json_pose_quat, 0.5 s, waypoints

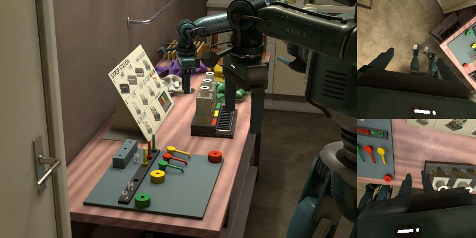R 264 -608 201, 0 0 -100, -19 -98 0, 26. L 436 202 438, 0 0 -100, 0 -100 0, 110. Base. Camera 909 1178 884, -30 -87 -39, -95 33 0
{"right": {"position": [0.264, -0.608, 0.201], "rotation": [0.001, -0.995, 0.097, 0.002], "gripper": 0.026}, "left": {"position": [0.436, 0.202, 0.438], "rotation": [0.000, 1.000, 0.000, 0.000], "gripper": 0.110}, "base": [0.000, 0.000, 0.000]}

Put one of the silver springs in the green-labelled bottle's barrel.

{"right": {"position": [0.416, -0.519, 0.138], "rotation": [0.000, -0.991, 0.136, 0.002]}}
